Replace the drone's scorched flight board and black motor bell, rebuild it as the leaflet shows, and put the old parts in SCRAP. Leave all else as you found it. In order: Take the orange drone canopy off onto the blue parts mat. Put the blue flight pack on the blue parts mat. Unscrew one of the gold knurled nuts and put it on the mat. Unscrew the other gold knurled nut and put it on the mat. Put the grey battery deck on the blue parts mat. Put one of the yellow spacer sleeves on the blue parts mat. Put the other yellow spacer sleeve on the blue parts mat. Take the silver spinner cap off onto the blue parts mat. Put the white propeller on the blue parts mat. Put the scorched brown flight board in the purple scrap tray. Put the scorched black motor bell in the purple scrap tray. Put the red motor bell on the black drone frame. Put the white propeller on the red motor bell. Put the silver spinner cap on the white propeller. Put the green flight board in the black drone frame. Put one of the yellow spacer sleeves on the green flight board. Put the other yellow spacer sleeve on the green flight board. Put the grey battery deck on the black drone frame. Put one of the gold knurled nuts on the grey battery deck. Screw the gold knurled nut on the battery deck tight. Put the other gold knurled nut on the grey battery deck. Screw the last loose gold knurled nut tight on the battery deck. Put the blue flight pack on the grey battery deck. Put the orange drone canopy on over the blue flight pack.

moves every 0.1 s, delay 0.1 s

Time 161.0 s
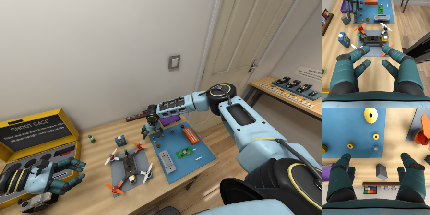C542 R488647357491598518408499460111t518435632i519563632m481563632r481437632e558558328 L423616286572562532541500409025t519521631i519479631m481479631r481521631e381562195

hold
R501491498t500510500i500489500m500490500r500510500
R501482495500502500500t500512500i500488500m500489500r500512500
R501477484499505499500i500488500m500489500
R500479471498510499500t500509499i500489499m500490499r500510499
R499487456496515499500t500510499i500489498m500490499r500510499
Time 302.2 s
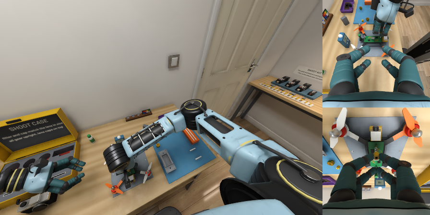C541 R462639302489597524409500459008t519489631i519512631m481506630r481494630e535571322 L423615287572562532541500409025t519521631i519479631m481479631r481521631e381562195

R501500500
hold
hold
hold
R502504499
R503509499
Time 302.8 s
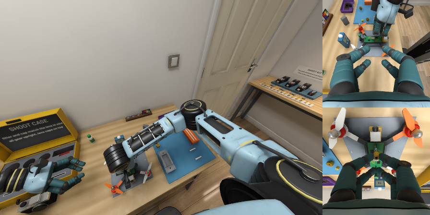C541 R461639302489597524409500459008t519489631i519512631m481506630r481494630e535571322 L423615287572562532541500409025t519521631i519479631m481479631r481521631e381561195

R503512499
R502513499
R501513499
R501513499
R501512499
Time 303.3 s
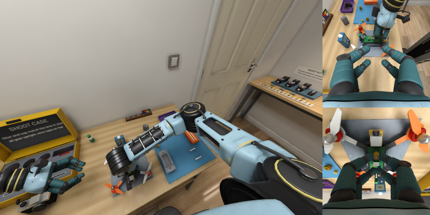C541 R462645302489597524409500459008t519489631i519512631m481506630r481494630e534574322 L423615287572562532541500409025t519521631i519479631m481479631r481521631e381561195

R502510499
R501506499
R501503499
hold
hold
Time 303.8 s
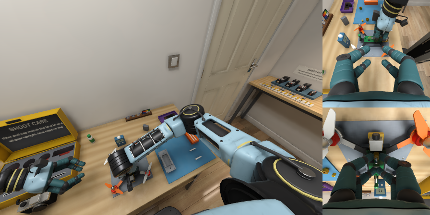C541 R462648302489597524409500459008t519488631i519512631m481506630r481494630e534576321 L423615287572562532541500409025t519521631i519479631m481479631r481521631e381561195

hold
R501499500500501500500t500503499i500495499m500496499r500504499
Rt500501500i500501500m500499500r500499500
Rt500498500i500502500m500502500r500498500
R501498499t500496500i500504500m500504500r500496500
R501491499500499500500t500492500i500507500m500511500r500490500
R502483501t500493500i500506500m500511501
